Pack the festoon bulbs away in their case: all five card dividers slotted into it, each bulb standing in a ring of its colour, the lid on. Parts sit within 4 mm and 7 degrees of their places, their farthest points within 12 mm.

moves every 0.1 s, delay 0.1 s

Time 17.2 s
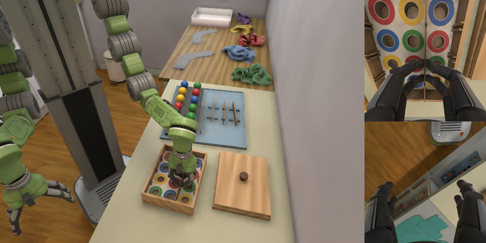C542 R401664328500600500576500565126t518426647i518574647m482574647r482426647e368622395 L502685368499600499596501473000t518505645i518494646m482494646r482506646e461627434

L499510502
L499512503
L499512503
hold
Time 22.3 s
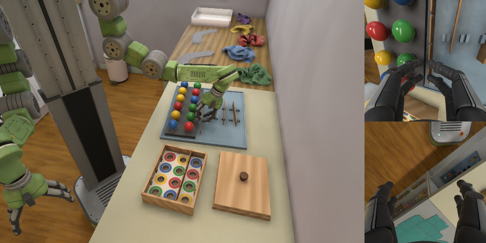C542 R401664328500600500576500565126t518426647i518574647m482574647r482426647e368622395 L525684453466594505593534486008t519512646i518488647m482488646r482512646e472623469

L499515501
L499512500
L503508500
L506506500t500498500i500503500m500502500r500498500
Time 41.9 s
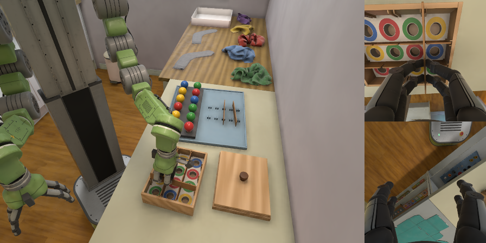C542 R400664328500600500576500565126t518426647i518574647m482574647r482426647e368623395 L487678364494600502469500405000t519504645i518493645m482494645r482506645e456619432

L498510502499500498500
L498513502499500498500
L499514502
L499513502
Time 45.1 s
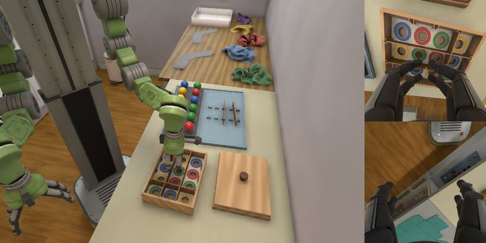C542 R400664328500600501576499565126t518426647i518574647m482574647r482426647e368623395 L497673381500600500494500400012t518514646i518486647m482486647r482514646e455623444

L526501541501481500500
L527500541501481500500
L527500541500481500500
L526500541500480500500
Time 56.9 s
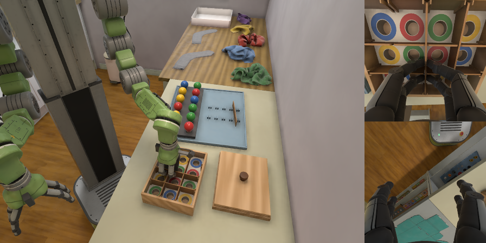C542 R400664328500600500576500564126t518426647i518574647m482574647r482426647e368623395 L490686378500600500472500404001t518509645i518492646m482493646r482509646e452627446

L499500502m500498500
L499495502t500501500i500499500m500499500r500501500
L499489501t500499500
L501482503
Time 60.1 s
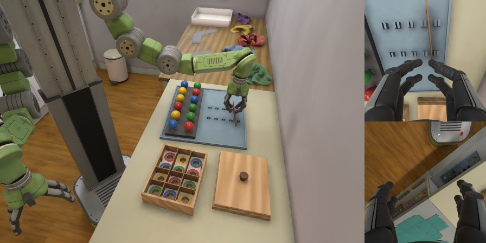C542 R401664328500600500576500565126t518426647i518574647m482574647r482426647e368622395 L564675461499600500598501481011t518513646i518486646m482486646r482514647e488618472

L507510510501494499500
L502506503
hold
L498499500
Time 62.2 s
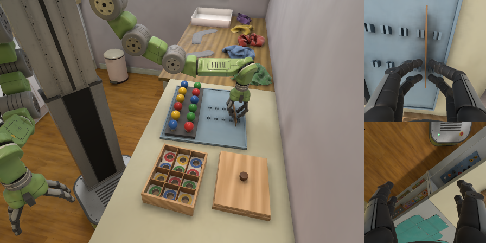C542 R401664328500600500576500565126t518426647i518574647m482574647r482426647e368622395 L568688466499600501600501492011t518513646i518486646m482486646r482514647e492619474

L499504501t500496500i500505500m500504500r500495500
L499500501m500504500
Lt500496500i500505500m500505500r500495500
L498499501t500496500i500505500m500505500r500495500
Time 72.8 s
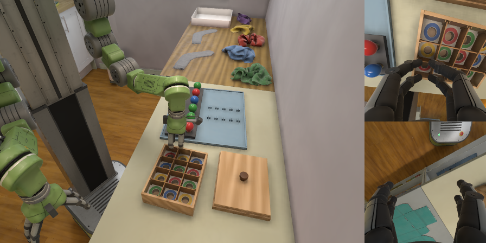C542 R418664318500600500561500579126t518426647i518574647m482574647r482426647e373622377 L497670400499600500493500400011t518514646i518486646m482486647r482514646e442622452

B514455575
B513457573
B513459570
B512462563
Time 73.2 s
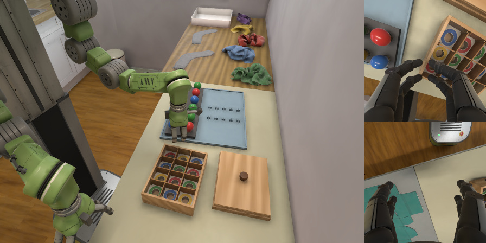C542 R440664312500600501542499591126t518426647i518574647m482574647r482426647e382622359 L498670410499600500516500401011t518514646i518486646m482486647r482514646e433622448

B510467554
B507474543
B505481531
B503489519
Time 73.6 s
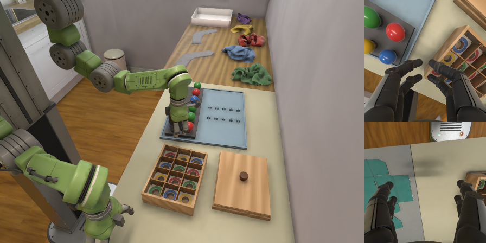C542 R456664311500600501526499596126t518426647i518574647m482574647r482426647e392622348 L497670416499600500532501405011t518514646i518486646m482486647r482514646e426622444

hold
hold
hold
hold
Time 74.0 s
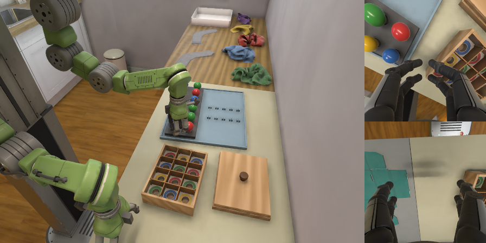C542 R460664312500600500523500597126t518426647i518574647m482574647r482426647e394622346 L497670418499600500535500406011t518514646i518486646m482486647r482514646e425622443

hold
L502501504500494500500t500502500i500498500m500499500r500501500
L505502510500488500500t500507500i500493500m500493500r500507500
L508502514500484500500t500512500i500488500m500488500r500512500
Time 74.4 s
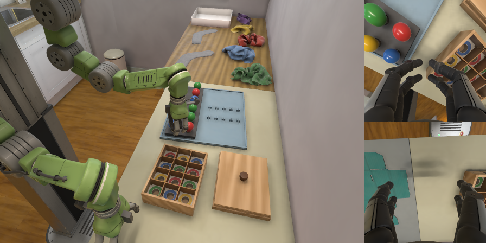C542 R460664311500600501523500597126t518426647i518574647m482574647r482426647e394622346 L497670419499600500539500408012t518514646i518486646m482486647r482514646e426623443

L509503516500482500500t500513500i500487500m500486500r500514500
L508503517500482500500i500490500m500490500
L508503517500481499500
L508503516501481499500
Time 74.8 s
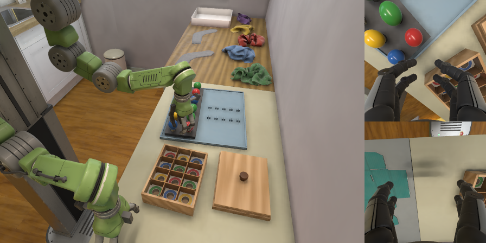C542 R460664312500600500523500597126t518426647i518574647m482574647r482426647e394622346 L501672426499600500561500420038t518528647i518473646m482473647r482527647e428623444

L509503516501481500500
L509503515500481500500
L509503516500482500500
L509503516500482500500
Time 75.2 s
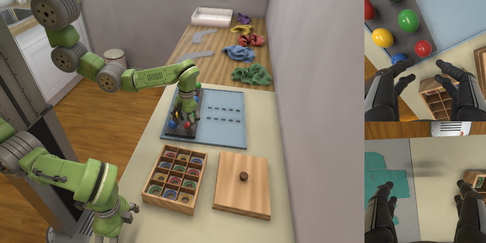C542 R460664311500600501523500597126t518426647i518574647m482574647r482426647e394622346 L505673432499600500581501441042t518529646i518471646m482471647r482529647e431625446

L508503516500482499500
L507502515501483499500
L506501512501486500500
L503501507500492500500
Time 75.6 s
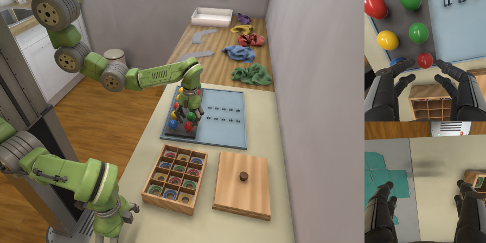C542 R460664312500600500523500597126t518426647i518574647m482574647r482426647e394622346 L509675439499600500594501465042t518529646i518471646m482471647r482529647e434625448

hold
hold
hold
L496504499
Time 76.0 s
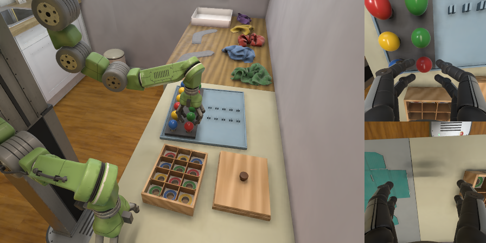C542 R460664312500600500523500597126t518426647i518574647m482574647r482426647e394622346 L510675441499600500596501472042t518529646i518471646m482471647r482529647e435625449

L494510498
L496515499
L498517500
L499515500
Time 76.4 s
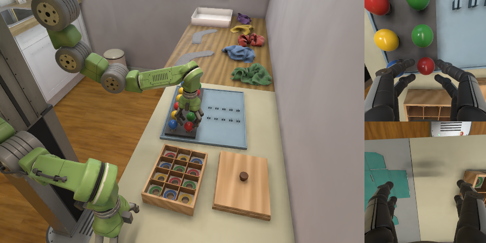C542 R460664312500600500523500597126t518426647i518574647m482574647r482426647e394622346 L509680440499600500596501472042t518529646i518471646m482471647r482529647e433627449

L499512500t500497500i500503500m500503500r500497500
L499507501t500495500i500505500m500505500r500495500
L499503501m500505500
Lt500495500i500505500m500505500r500495500
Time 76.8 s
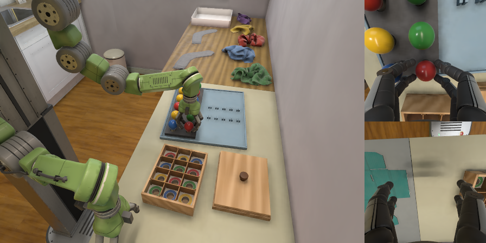C542 R460664312500600500523500597126t518426647i518574647m482574647r482426647e394622346 L509685440499600500596501472036t518525646i518474646m482474647r482526646e433629449

Lt500499500i500502500r500498500
Lt500495499i500507498m500508498r500493498
Lt500492497i500512496m500512496r500488496
L499499500t500494498i500508497m500509497r500491497
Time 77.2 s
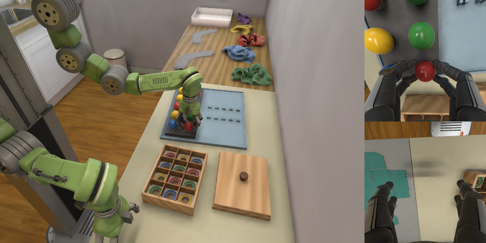C542 R460664312500600500523500597126t518426647i518574647m482574647r482426647e394622346 L509685440499600500596501472029t518523646i518478646m482477646r482523646e433629449

L499495500r500492498
L499491500i500506499
L499485500r500492498
L499480499i500507499
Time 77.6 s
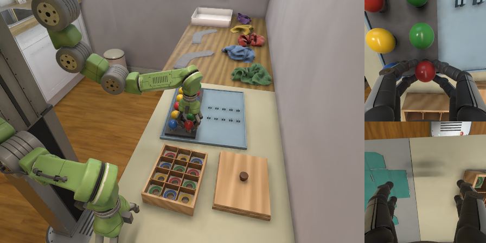C542 R460664312500600500523500597126t518426647i518574647m482574647r482426647e394622346 L509683440499600500596501472028t519522646i518478646m482478646r482522646e433629449

L497474495i500508498r500491498
L496470487t500495499m500509498
L493476471t500494498i500509497m500510497r500490497
L490486456t500493498i500510497m500511497r500489497
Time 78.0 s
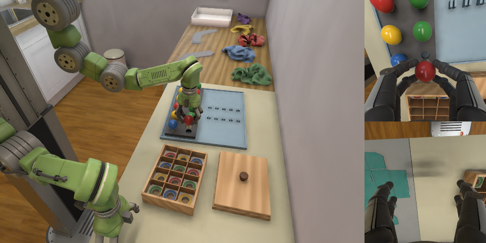C542 R460664312500600500523500597126t518426647i518574647m482574647r482426647e394622346 L508672436500600500596500472027t519522646i518479646m482478646r482522646e433625448

L488494450r500488496
L488497448
L488499448i500510497
L488499448
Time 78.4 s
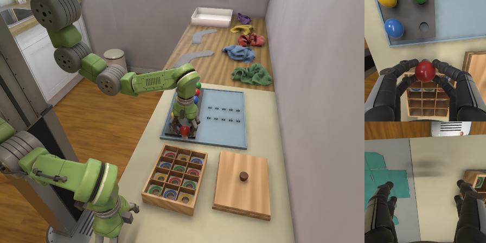C542 R460664311500600500523500597126t518426647i518574647m482574647r482426647e394622346 L504669414499600501596501472027t519521646i518479646m482478646r482522646e433624440

L487500449
L487499450
L488499450
L488500450
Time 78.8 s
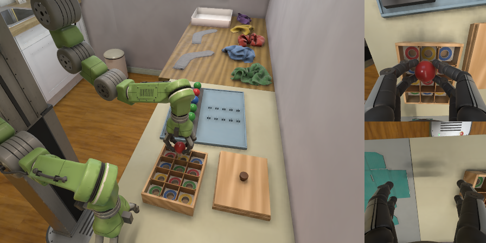C542 R460664311500600500523500597126t518426647i518574647m482574647r482426647e394622346 L499669391499600501596501472027t519521646i518479646m482478646r482522646e434623431

L489500455
L491501463
L493504474
L495505485
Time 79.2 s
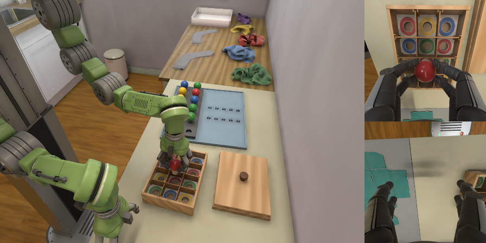C542 R460664311500600500523500597126t518426647i518574647m482574647r482426647e394622346 L495670372499600501596501472027t519521646i518479646m482478646r482522646e436621421

L497503494
L499500499
hold
hold
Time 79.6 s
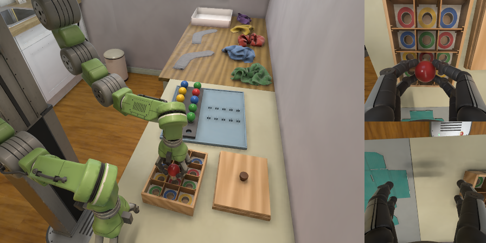C542 R460664311500600501523500597126t518426647i518574647m482574647r482426647e394622346 L494672369499600500596501472027t519521646i518479646m482478646r482522646e436621418

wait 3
L500499502
hold
L499499502
hold
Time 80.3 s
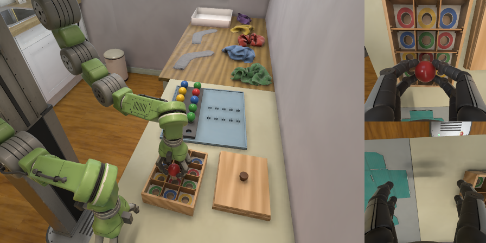C542 R460664311500600501523500597126t518426647i518574647m482574647r482426647e394622346 L494672370499600500596501472027t519521646i518479646m482478646r482522646e436621419

hold
L500506501
L500513501
L500517501
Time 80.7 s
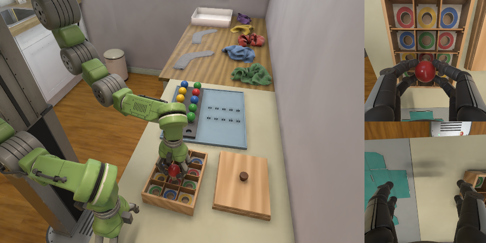C542 R460664311500600501523500597126t518426647i518574647m482574647r482426647e394622346 L494674370499600500596501472027t519521646i518479646m482478646r482522646e436621419

L500517501
L500515502
L499512502t500495498i500508498m500509497r500492498
L499506501t500498499i500503499m500503499r500497499
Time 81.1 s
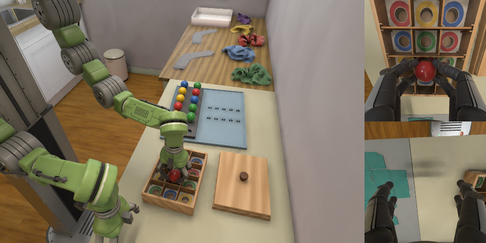C542 R460664311500600501523500597126t518426647i518574647m482574647r482426647e394622346 L495681370499600500596501472027t519521646i518479646m482478646r482522646e436623419

Lt500501500i500499500m500499500r500501500
Lt500501500r500501500
Lt500502500i500498500m500498500r500501500
Lt500502500i500497500m500497500r500502500
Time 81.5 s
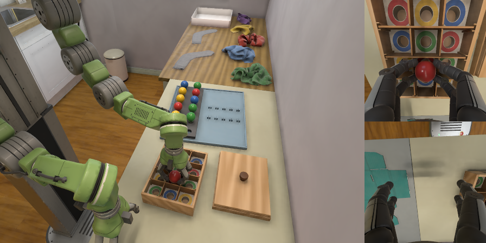C542 R460664311500600501523500597126t518426647i518574647m482574647r482426647e394622346 L495682370499600500596501472030t519523646i518477646m482477646r482524646e436624419

Lt500504500i500495500m500494500r500504500
Lt500505500i500495500m500494500r500505500
Li500495500m500494501
Lt500505500m500494501r500504500
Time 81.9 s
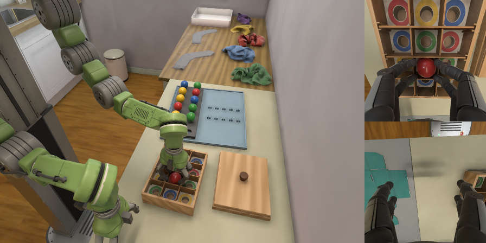C542 R460664311500600501523500597126t518426647i518574647m482574647r482426647e394622346 L495682370499600500596501472035t519525645i518475646m482475645r482527646e436624419

Li500496501
L499498501t500505501i500496501m500494501
L499496501i500496501m500494501
L499496501t500501501r500500501
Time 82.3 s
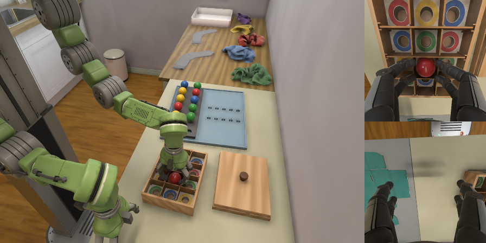C542 R460664311500600501523500597126t518426647i518574647m482574647r482426647e394622346 L495681370499600500596501472042t519530646i518472646m482471646r482529646e436624419

Lt500498500i500501500m500501500r500499500
Li500501500r500499500
Lt500499500
L499498502
L499493503
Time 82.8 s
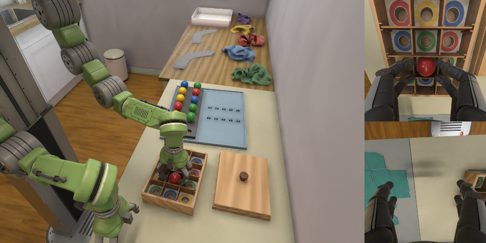C542 R460664311500600501523500597126t518426647i518574647m482574647r482426647e394622346 L495680370499600500596501472042t519528646i518471646m482470646r482529646e436623419

L499487506
L499483517
L498482529
L497488541
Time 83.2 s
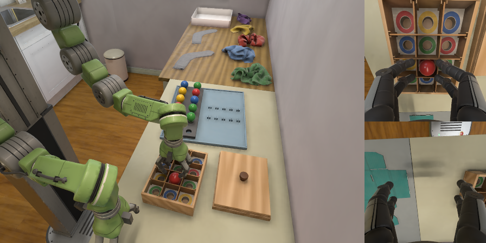C542 R460664311500600501523499597126t518426647i518574647m482574647r482426647e394622346 L494675374499600500596500472042t519529646i518471646m482471646r482529646e435623421

L496496549
L497500553
L497501553
L497502552
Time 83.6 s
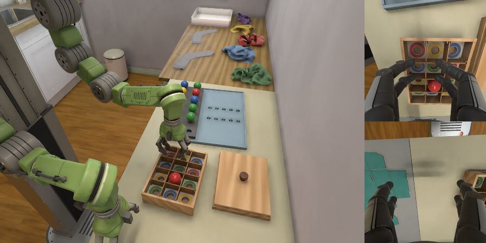C542 R460664311500600501523499597126t518426647i518574647m482574647r482426647e394622346 L493673395500600499596500472042t519529646i518471646m482471646r482529646e429627432

L497502551
L497502552
L497502552
L497501551
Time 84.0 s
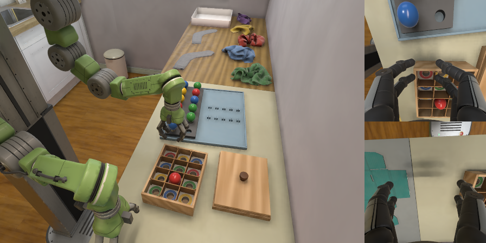C542 R460664311500600501523499597126t518426647i518574647m482574647r482426647e394622346 L492674417499600499596500472042t519529646i518471646m482471646r482529646e422629442

L497501549
L497502544
L497501537
L498500527
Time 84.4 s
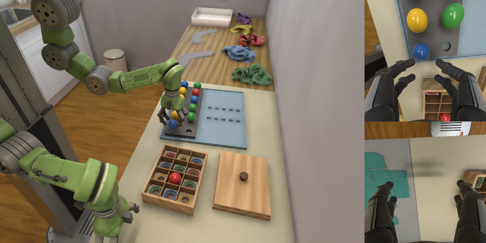C542 R460664312500600501523500597126t518426647i518574647m482574647r482426647e394622346 L491674437499600499596500472042t519529646i518471646m482471646r482529646e417630449

L499500518
L499500509
L498500503
hold
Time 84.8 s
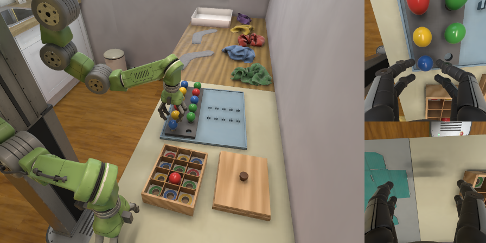C542 R460664312500600500523500597126t518426647i518574647m482574647r482426647e394622346 L491675444499600500596501472042t519529646i518471646m482471646r482529646e416630451

hold
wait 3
L499500499
hold
hold
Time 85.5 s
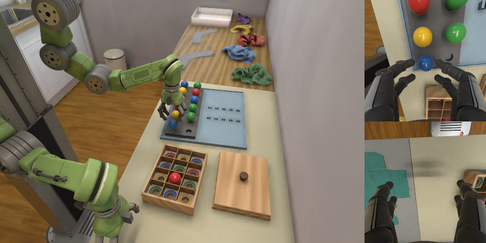C542 R460664312500600500523500597126t518426647i518574647m482574647r482426647e394622346 L490675444499600500596501472042t519529646i518471646m482471646r482529646e416630451

hold
L499506501
L500512501
L500516501
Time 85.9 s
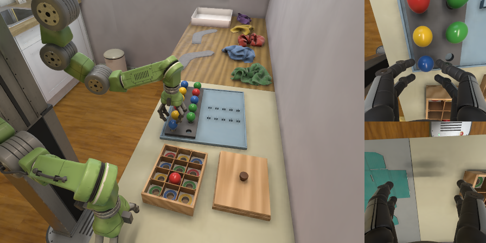C542 R460664312500600500523500597126t518426647i518574647m482574647r482426647e394622346 L490677444499600500596501471042t519529646i518471646m482471646r482529646e416630451

L499518500
L499516500
L499512500t500498500i500502500m500503500r500498500
L499507501t500496500i500504500m500505500r500496500
